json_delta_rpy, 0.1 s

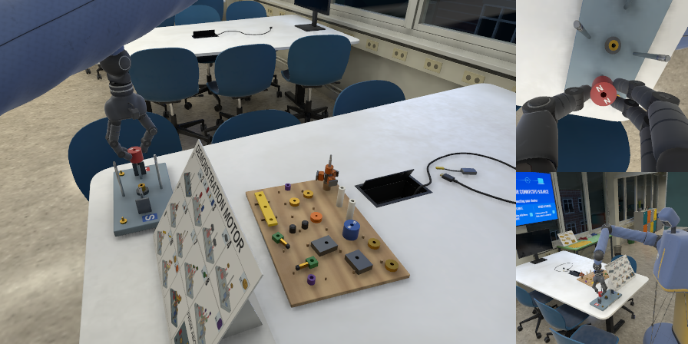R 706 70 130, -2 0 -100, -90 43 2, 28, tips 0 -26 176, 15 26 178, -15 24 178. Base. Camera 123 -710 650, 71 42 -56, 51 -86 -1

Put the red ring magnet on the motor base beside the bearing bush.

{"arm": {"position": {"x": -0.3, "y": 0.2, "z": -1.9}, "rotation": {"roll": 0.3, "pitch": -0.1, "yaw": 0.2}, "grip": 0.09}}
